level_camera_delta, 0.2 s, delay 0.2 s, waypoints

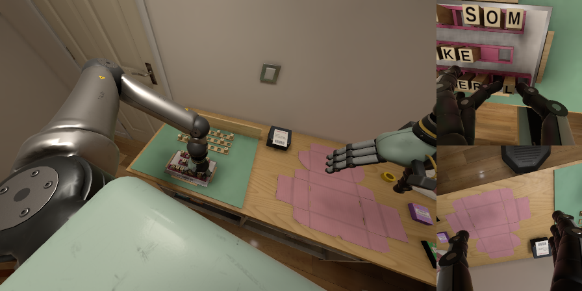R 367 335 163, 0 100 0, -88 0 47, 126, tips 0 -75 145, 23 74 147, 0 74 147, -23 74 147. L -92 653 320, -7 100 2, 94 7 -34, 21, tips 0 20 145, 23 -80 144, 0 -19 147, -23 -80 144. Base. Head 28 53. Camera 711, 0 80 60, 100 0 0

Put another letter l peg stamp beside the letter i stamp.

R500499500500500500500 L500485500501500499504t500501500i500480488m500498500r500483489 B499501500 E498500
